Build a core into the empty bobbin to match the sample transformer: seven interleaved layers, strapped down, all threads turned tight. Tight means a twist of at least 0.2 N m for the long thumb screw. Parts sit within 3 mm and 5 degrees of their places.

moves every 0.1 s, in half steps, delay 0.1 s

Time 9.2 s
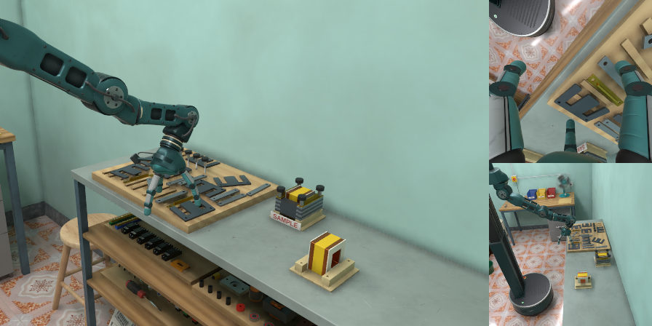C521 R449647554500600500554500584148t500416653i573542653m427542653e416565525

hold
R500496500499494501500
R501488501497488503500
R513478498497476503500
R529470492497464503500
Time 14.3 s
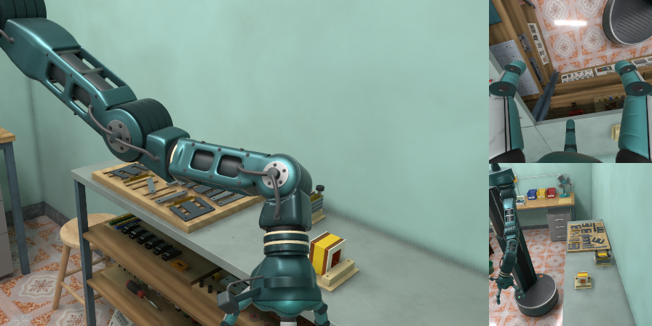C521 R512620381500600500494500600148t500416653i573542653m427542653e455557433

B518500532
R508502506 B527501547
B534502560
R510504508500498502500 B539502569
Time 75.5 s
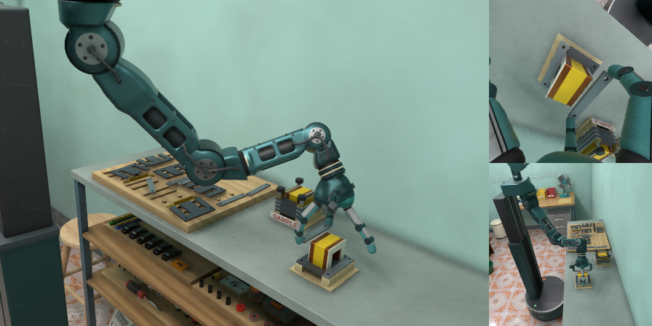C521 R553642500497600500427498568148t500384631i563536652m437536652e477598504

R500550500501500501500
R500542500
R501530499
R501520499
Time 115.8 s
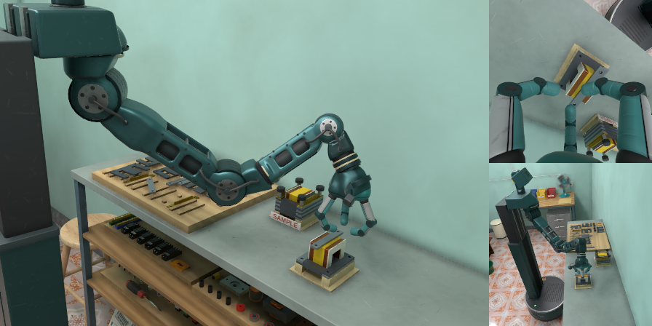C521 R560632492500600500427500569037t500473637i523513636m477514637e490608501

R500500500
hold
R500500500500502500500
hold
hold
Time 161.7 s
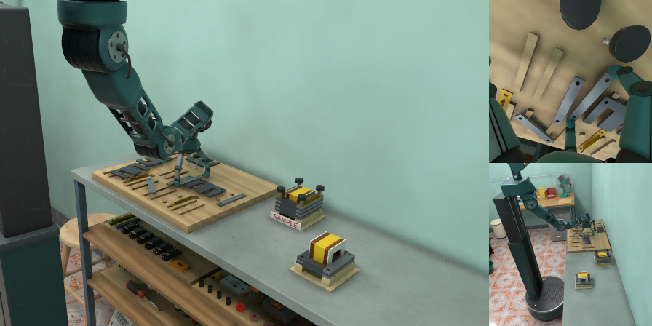C521 R454655619500600500572500431148t500384631i563536652m437536653e442600546

R501486499
R508474497501496499500
R518468495501490499500
R542464490504482498500
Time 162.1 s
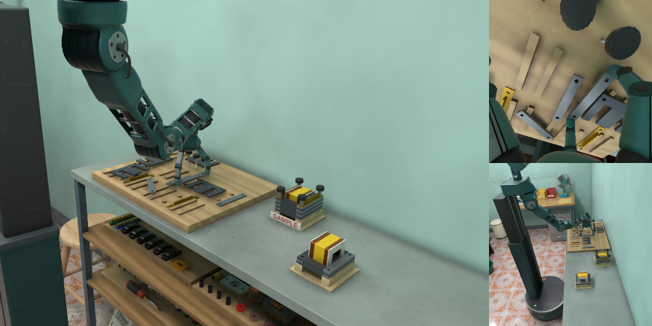C521 R454652619500600501573500432148t500384631i563536652m437536653e442600546

R567462483507472496500
R593464483511462491500
R607466482516456485500
R615466482520454478500
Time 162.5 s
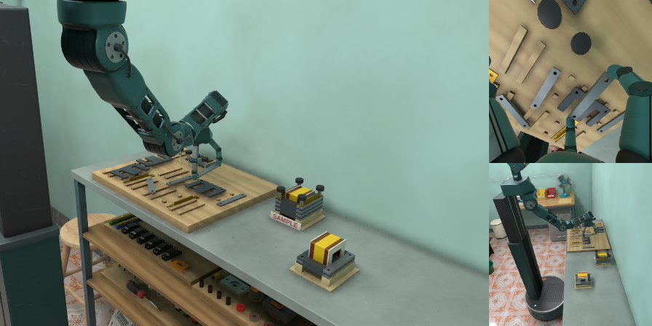C521 R468645616503600507585501448148t500384631i563536652m437536653e449597546

R615466482523454472500
R614466480523454464500
R614468475521454457500
R611470466517456450500
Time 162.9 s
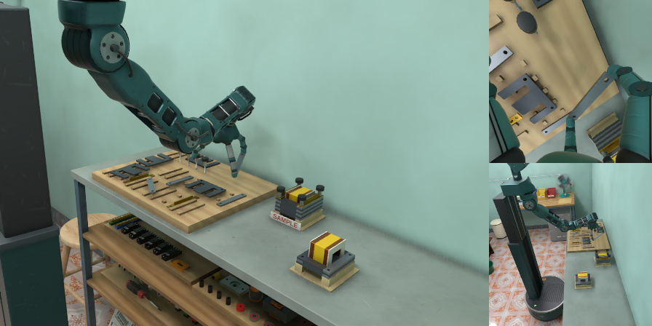C521 R493638613517595526597489479148t500384631i563536652m437536653e459594544

R606474454511456447500
R598480441502456442500
R594486429494458439500
R583490416482460440500
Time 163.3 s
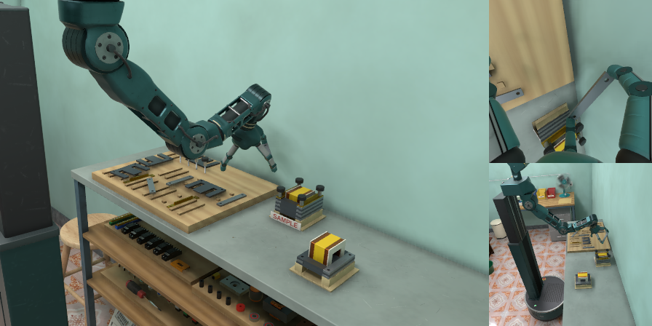C521 R516632604539581544588453508148t500384631i563536652m437536653e463596537

R573492407472460442500
R561494399463462446500
R554494395454464452500
R548490392446464461500
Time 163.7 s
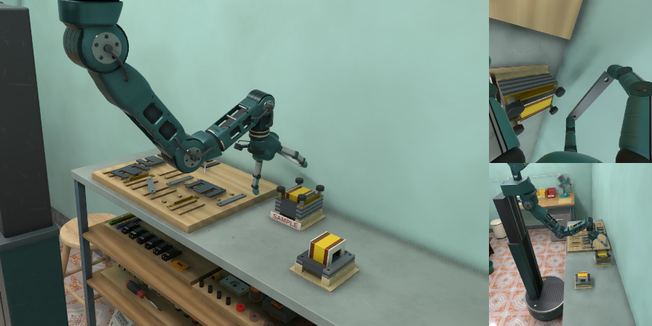C521 R533630584556569545555427541148t500384631i563536652m437536653e462602528

R543486392441464470500
R539482394437462480500
R537478395437462488500
R537474401440460496500
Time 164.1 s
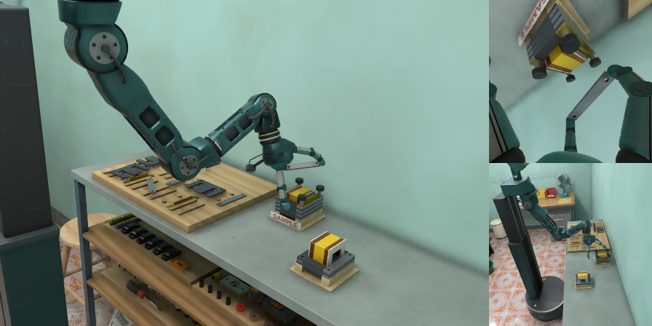C521 R543627561561572534522444580148t500384631i563536652m437536653e462604523

R538476404442460503500
R538478404444456511500
R535484404448454517500
R530494400453450524500
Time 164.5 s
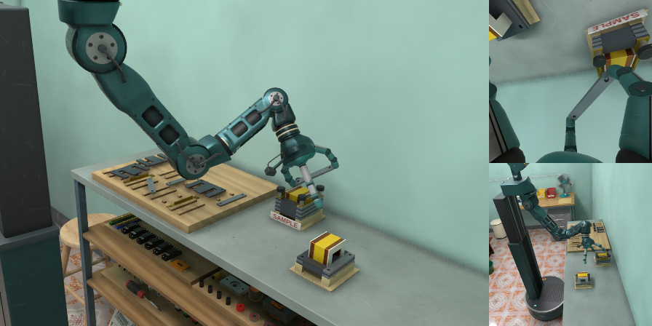C521 R551622539551584518494483598148t500384631i563536652m437536653e468601520

R523508399457448528500
R513526398466446534500
R503542399473446538500
R495550411481450535500
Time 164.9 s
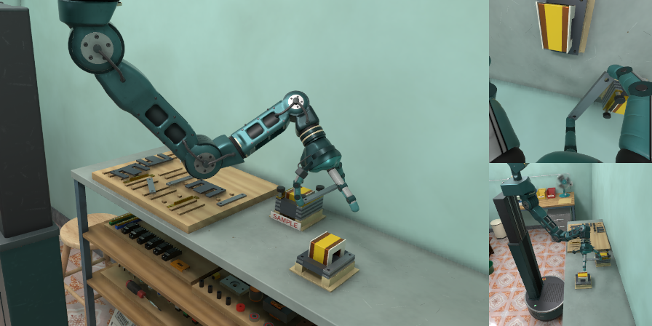C521 R555625517527596505457507590148t500384631i563536652m437536653e475598513

R492552427488456530500
R490544449492468523500
R492530471498482514500
R494514489500492506500
